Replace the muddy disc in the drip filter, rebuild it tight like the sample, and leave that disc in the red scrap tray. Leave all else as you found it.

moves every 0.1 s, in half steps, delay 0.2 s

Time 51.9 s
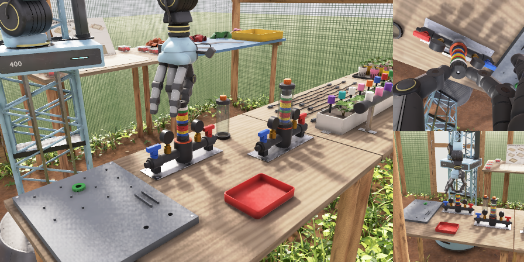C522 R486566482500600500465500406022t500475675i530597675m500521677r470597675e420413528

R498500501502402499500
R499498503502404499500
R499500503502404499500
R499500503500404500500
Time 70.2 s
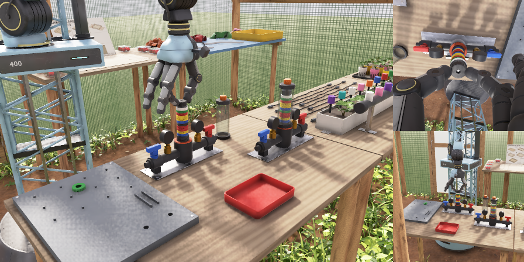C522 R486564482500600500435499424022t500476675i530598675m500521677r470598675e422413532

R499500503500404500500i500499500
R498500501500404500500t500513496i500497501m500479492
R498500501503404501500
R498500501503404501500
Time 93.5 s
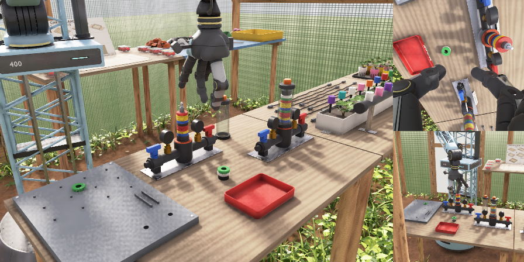C522 R506559463500600499461501592045t500465676i530624657m500533678r470624657e404436477

R437506561503462501500e458470506
R453526545501476502500e478490500
R473552528501488502500e501510490
R487568516e518526483
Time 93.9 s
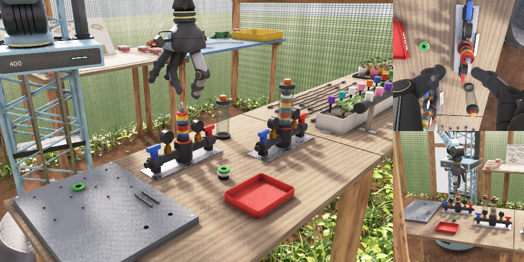C522 R489557479501600499431501572045t500465676i530624657m500533678r470624657e392426479

R494566506e523530485
R498550501e518524488
R499526498e510512493
hold
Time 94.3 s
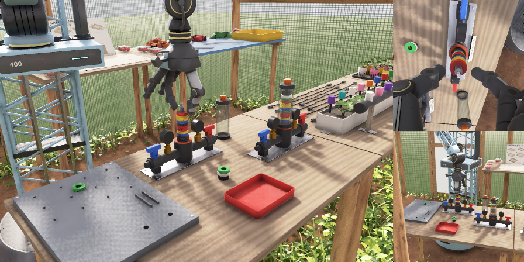C522 R487571482500600500429500570045t500465676i530624657m500533678r470624657e394431477

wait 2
Rt500502500m500499500
Rt500505500m500495500
Rt500505500m500492500
Rt500505500m500496500
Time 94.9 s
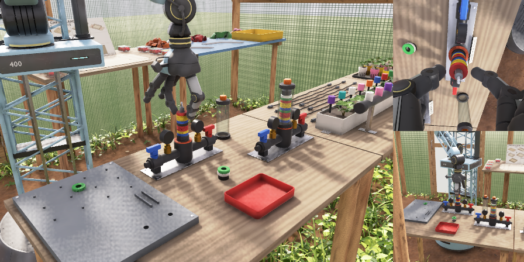C522 R487573482500600500429500570043t500466676i530624657m500533678r470624657e396432476

Rt500505500m500495500
Rt500505500m500496500
Rt500502499m500497499
Rt500504499i500497503m500493498r500498502
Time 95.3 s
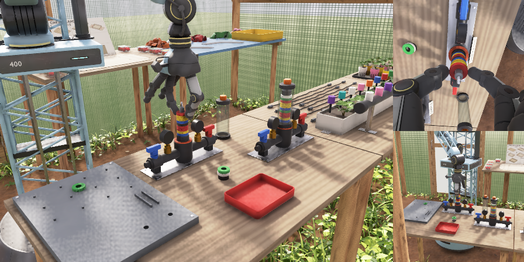C522 R487573482500600500429500570032t500472676i530624657m500526678r470624657e396432476

Rt500506497i500493506m500489496r500493506
Rt500507498i500492506r500491508
Rt500508498i500492506m500488497r500491507
R500498500i500492506m500489497r500491507
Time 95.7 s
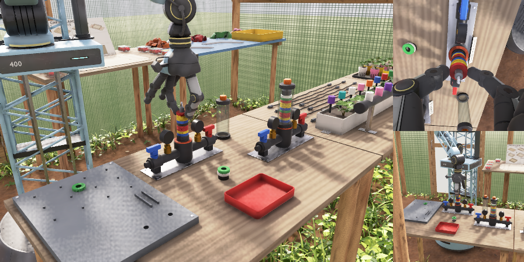C522 R487573482500600500429500570029t500473675i530620661m500525677r470620661e396432476

R500494500i500492505r500494504
R498482501i500492505
R498468501t500507498i500492505r500499501
R501452502i500492505r500496502
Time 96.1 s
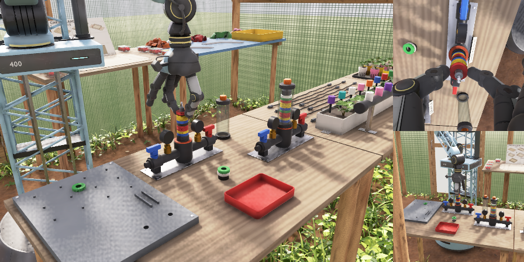C522 R487572482500600500429500570029t500473676i530611667m500525678r470610669e396432476

R503444498i500492504
R515446486500506500500i500491504
R531458470500516500500i500493503r500495502
R549478451501528502500r500495503
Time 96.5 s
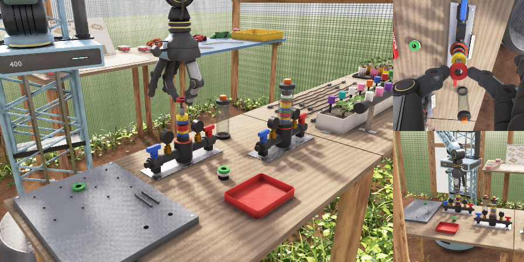C522 R487561482500600499429500571029t500473676i530600673m500525678r470605672e392427479

R564494437501538502500r500494503
R571506430500544500500
R569514431499548498500
R558532443497548499500r500497501
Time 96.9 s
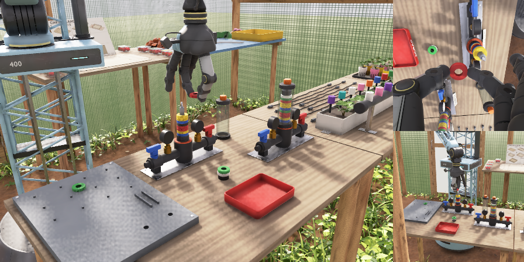C522 R499557470499600501448499585029t500473676i530595676m500525678r470599675e397430478

R547554455497548499500
R534578471497548499500
R520592480497548499500
R513600484498546497500
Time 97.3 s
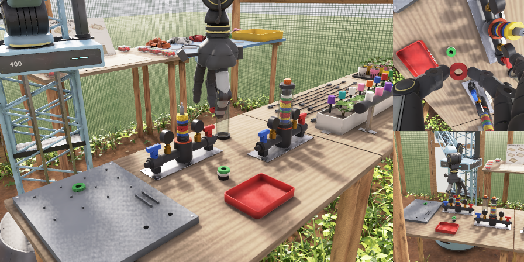C522 R511566458499600501482499598029t500473676i530595676m500525678r470595676e409441476

R511600488498544497500
R507594493497536499500e533552492
R504584495497524499500e528548491
R502572496499512498500e523540495
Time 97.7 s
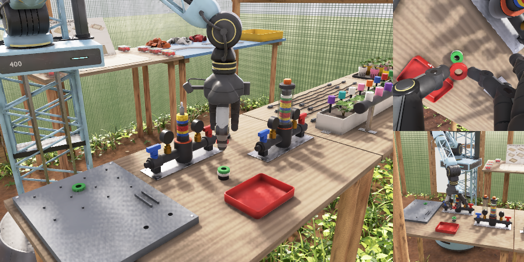C522 R514587455499600500516500599029t500473676i530595676m500525678r470595676e419453475

R499558498499506498500e517532496
R500540500
R500522500
R498510501
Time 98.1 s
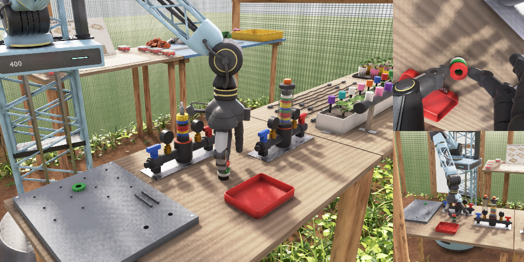C522 R515602455500600500525500597029t500473676i530595676m500525678r470595676e424463474

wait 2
Rt500503499m500494498
Rt500499500m500499500
Rm500501500
R500500500
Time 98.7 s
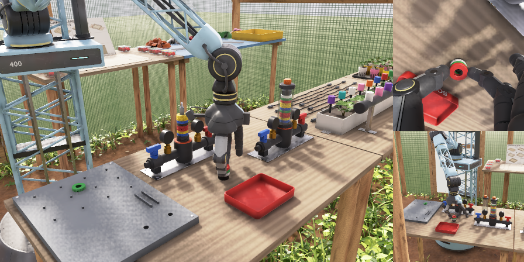C522 R515604455500600500525500597030t500472676i530595676m500525678r470595676e425464474

Rt500499500m500501500
Rt500498500i500502499m500501500r500502499
Rt500495500m500504500
Rt500496500
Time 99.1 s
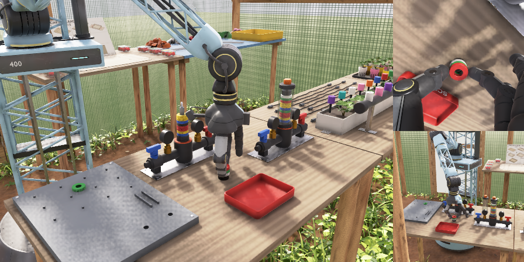C522 R515604455500600500525500597033t500471676i530595676m500527678r470595676e425464474

Ri500512494r500512494
Ri500516491r500517490
R500490500t500498500i500520488m500502500r500516490
R500474500t500498500i500517489m500502500r500516489
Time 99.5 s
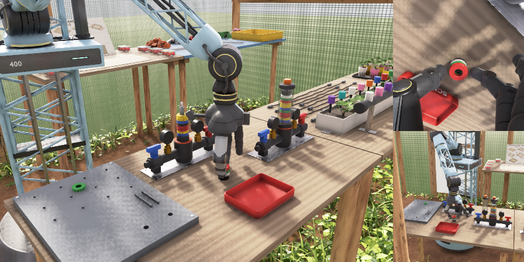C522 R515604455500600500525500597040t500467676i530602672m500531678r470603672e425464474

R498450501500496500500i500512491r500512491
R497426502500492500500r500508493
R494406506500482500500i500503497
R489396509501468502500r500503497
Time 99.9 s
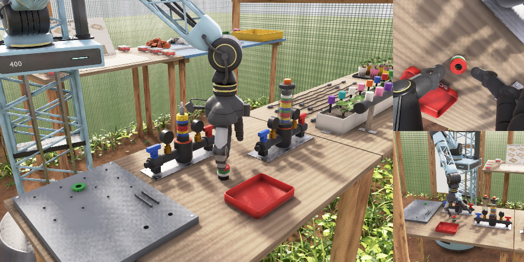C522 R515596455500600499523500597044t500465676i530622659m500532678r470622660e423461474

R486394512501456502500r500503497
R485396514503450501500i500501499r500503497
R477404523503446501500
R464420536501446502500r500503497
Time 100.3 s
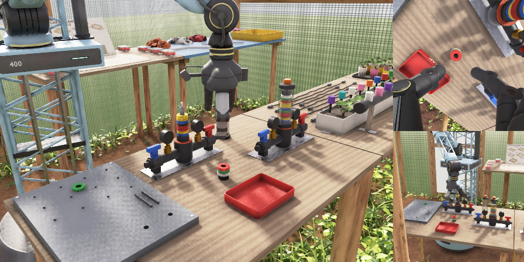C522 R512574457500600499497501600044t500465676i530624657m500533678r470619662e415448476

R447440551501446502500r500503497
R435462564501446502500e436450504
R428480569501448502500r500505496
R428490569501454502500r500506495
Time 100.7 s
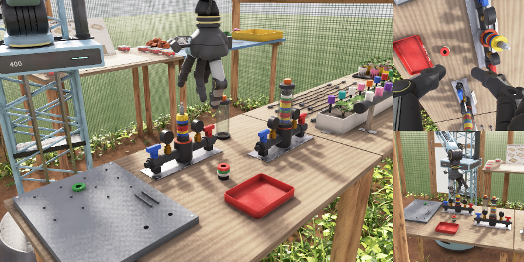C522 R503558466500600499457501590044t500465676i530625657m500533678r470616665e403435478

R441508560503464501500r500505496
R456532543503476501500r500505496
R473556525501488502500r500505496
R487574513r500505496
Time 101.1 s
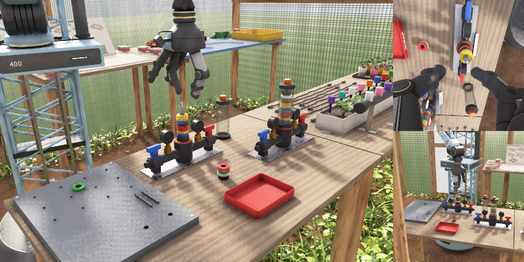C522 R489558480501600499431501572044t500465676i530625657m500533678r470619662e392426479

R496570505
R499554498
R500530500
R498512501r500502498
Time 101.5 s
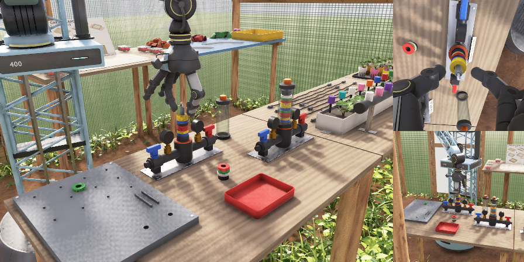C522 R487572482500600500428500570044t500465676i530625657m500533678r470623658e395431477

hold
hold
Rr500503497
Rt500503500m500497500r500502498
Rt500507500m500493500
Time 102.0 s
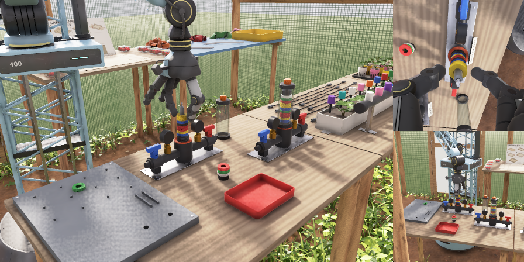C522 R487575482500600500429500570044t500465676i530625657m500533678r470623659e397433476

Rt500505500m500495500
Rt500505500m500495500
Rt500505500m500495500
Rt500501500m500499500
Rt500503499i500498502m500495498r500502498
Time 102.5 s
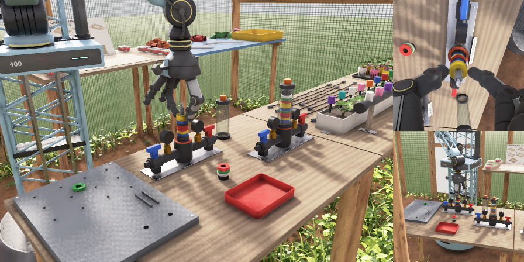C522 R487575482500600500429500570033t500471676i530625657m500527678r470622660e397433476

Rt500505498i500495505m500491497r500498501
Rt500507498i500493506m500489497r500494505
Ri500492506r500493506
Rt500507498i500492506m500489497r500494504
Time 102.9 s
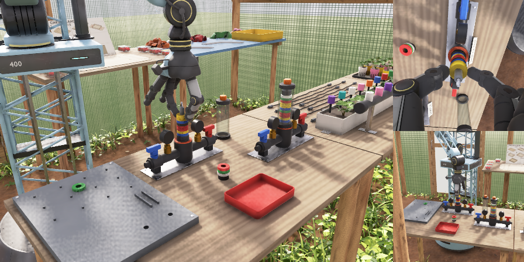C522 R487575482500600500429500570030t500472676i530623658m500525678r470620661e397433476

Rt500508498i500492506r500495503
R500490500i500492505r500495503
R500474500i500492505r500493504
R500458500i500492505r500492505
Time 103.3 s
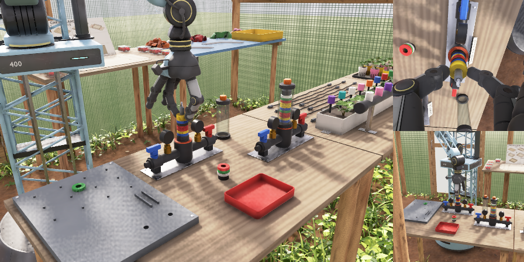C522 R487575482500600500429500570029t500473676i530612667m500525678r470610669e397433476

R500446500t500507498i500492505r500493504
R504442495502502499500i500492504r500495503
R511444488500506500500
R529458471500516500500i500496502r500498501
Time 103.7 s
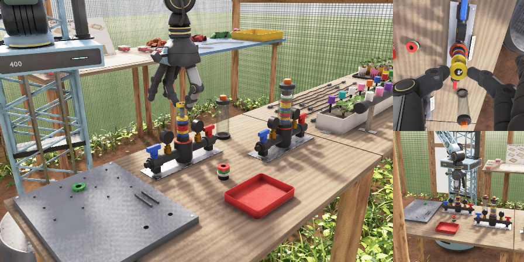C522 R487565482500600500429500570029t500473676i530602673m500525678r470602674e393428478

R550478453501528502500i500496502
R565494436501540502500
R573502428500546500500
R569514433499550498500
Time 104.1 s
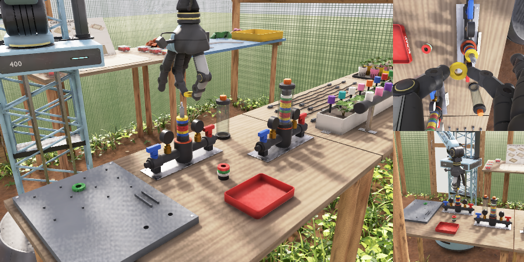C522 R495557474500600500441499581029t500473676i530596676m500525678r470599675e394428479

R560532442497550499500r500499500
R549556454497550499500e553554489
R532580469497550499500
R519596478497550499500r500497501
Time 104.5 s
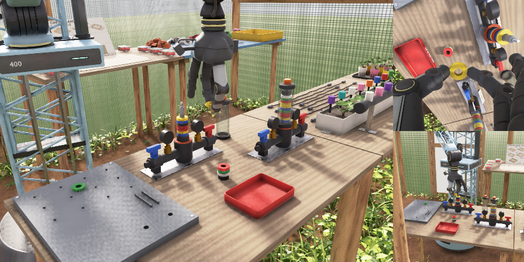C522 R509562460499600501475499597029t500473676i530595677m500525678r470598675e406438477

R516602485496548498500
R513598487498542497500
R507590493499532498500
R501578494499520498500
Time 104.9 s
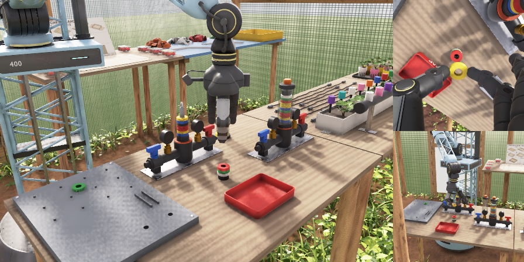C522 R514582456499600500512500599029t500473676i530595677m500525678r470595676e417450475

R502568499499510498500
R499552498
R500532500
R500514500
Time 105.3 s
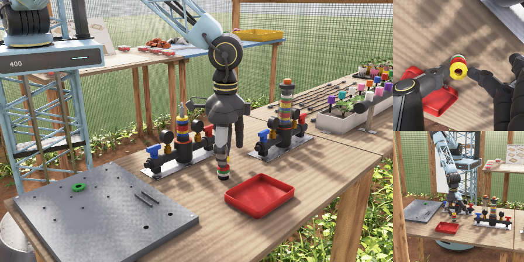C522 R515599454500600501525499597029t500473676i530595677m500525678r470595676e423460474

R498506501
R498502501
hold
hold
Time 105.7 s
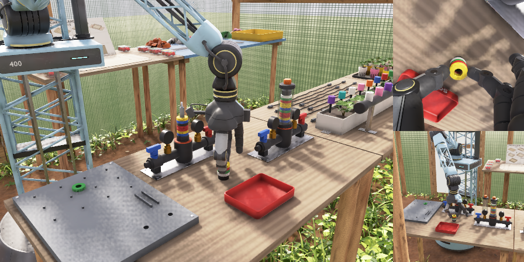C522 R515602454500600500525500597029t500473676i530595677m500525678r470595676e424463474

hold
Rt500504499m500494498
Rt500499500m500499500
Rm500501500
Rt500499500
Rt500499500m500501500
Rt500499500m500501500
Rt500496500m500504500
hold
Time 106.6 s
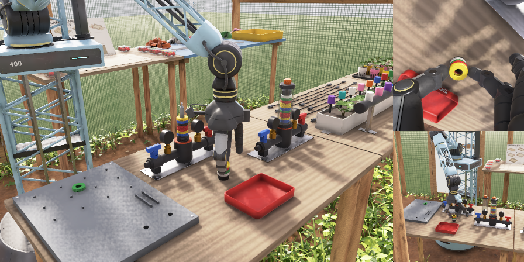C522 R515602455500600500525500597032t500471676i530595677m500527678r470595676e424463474

Ri500512493r500512494
Ri500517491r500517491
R500490500t500497500i500520488m500503500r500519488
R500474500i500516489r500516489
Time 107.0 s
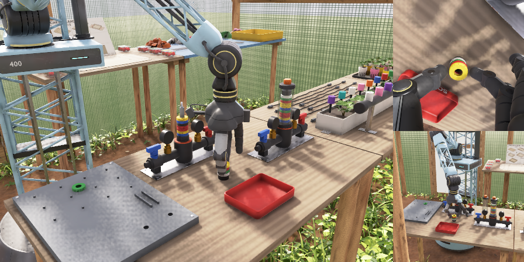C522 R515602455500600500525500597039t500468676i530597675m500530678r470598675e424463474

R498448501500498500500i500513490r500513490
R497424502500492500500
R493406507500480500500i500505496r500504496
R489396509500466500500r500502498
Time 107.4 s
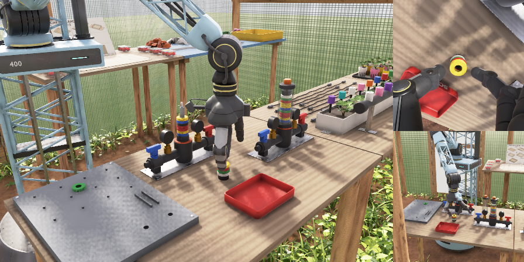C522 R515596455500600500524500597044t500465676i530620661m500533678r470620661e423459475

R485394514501454502500
R482398517501448502500r500501499
R472410526501444502500e447452499
R455426541501444502500
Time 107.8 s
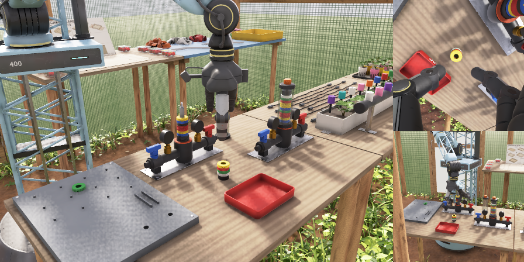C522 R513574457501600500500500600045t500465676i530624658m500533678r470624657e414446476

R442448557501444502500
R431470569501444502500
R427486572503448501500
R433496565503456501500
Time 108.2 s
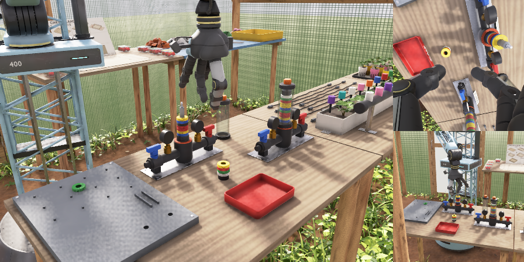C522 R504558465500600499459501591045t500465676i530624658m500533678r470624657e402434478

R446514552501468502500
R464544536501482502500
R479566519503492501500
R491578508
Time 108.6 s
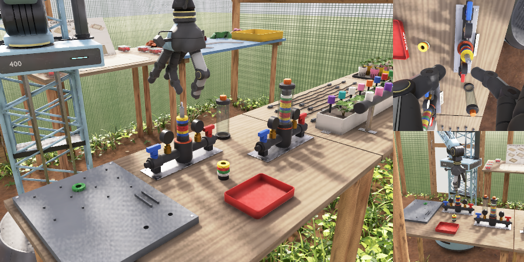C522 R489557479501600499431501572045t500465676i530624658m500533678r470624657e392426480

R498570504
R501554502
R500532500
R499512498
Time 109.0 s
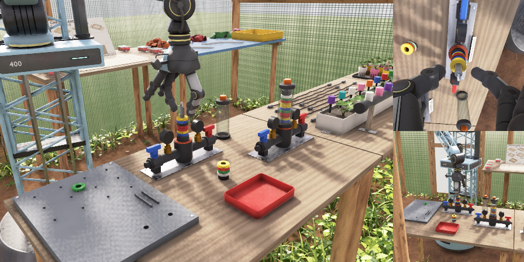C522 R487572482500600500428500570045t500465676i530624658m500533678r470624657e396431476

hold
hold
R500500500t500503500m500497500
Rt500507500m500493500
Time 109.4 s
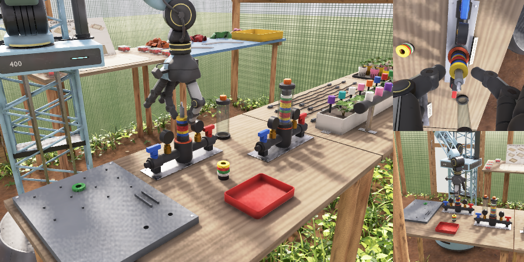C522 R487577482500600500428500570045t500465676i530624658m500533678r470624657e397434475

Rt500510500m500490500
Rt500503499m500496499r500499501
Rt500501500m500499500r500501500
Rt500502499m500496499r500500501
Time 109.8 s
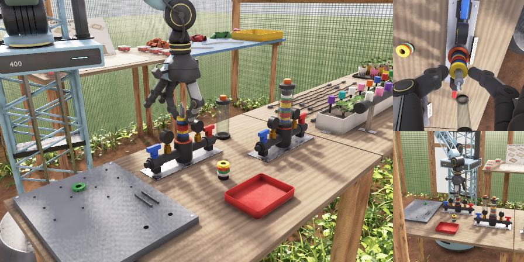C522 R487577482500600500428500570031t500472676i530624658m500526678r470624657e397434475

Rt500505499i500498502m500491498r500495504
Rt500508498i500493506m500487496r500493506
Ri500490508r500490508
R500498500i500491507r500493505
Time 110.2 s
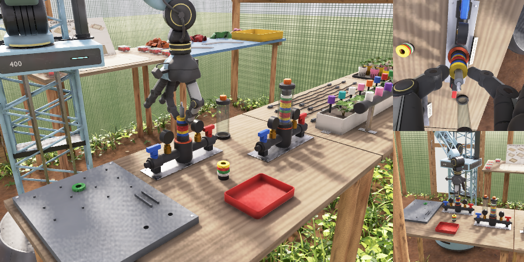C522 R487577482500600500428500570030t500472675i530623659m500525678r470620661e397434475

R500490500t500507498i500492506m500489497r500495503
R500474500i500492505r500498501
R500458500i500492505e482484505
R500444500i500493504
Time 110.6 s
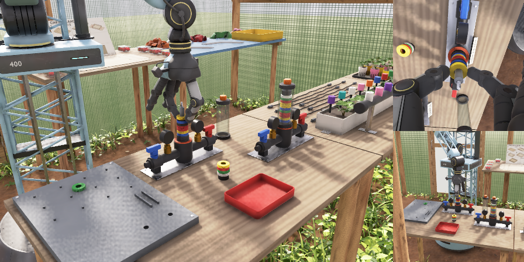C522 R487576482500600500428500570029t500473675i530613667m500525678r470607671e397433476

R501440497i500493504r500504497
R506440494500504500500
R518450481501512502500i500495503
R541466461501522502500
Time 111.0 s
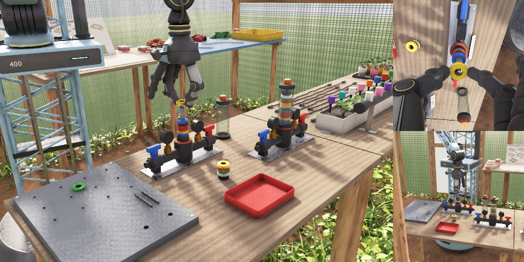C522 R487563482501600500429500570029t500473675i530603673m500525678r470602674e392428478

R560486442498534501500
R569500433498546501500
R569510433500552500500
R564522437499552498500
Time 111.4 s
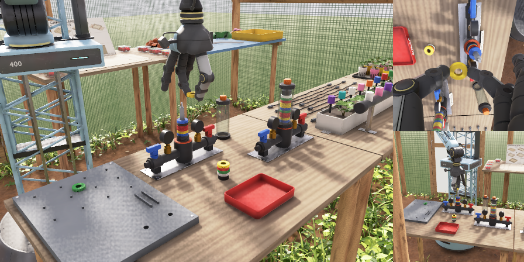C522 R497557472500600500445500583029t500473675i530599675m500525678r470602674e395429479

R553544446497552499500
R541572461497554499500
R529594471497552499500
R520600480497550499500
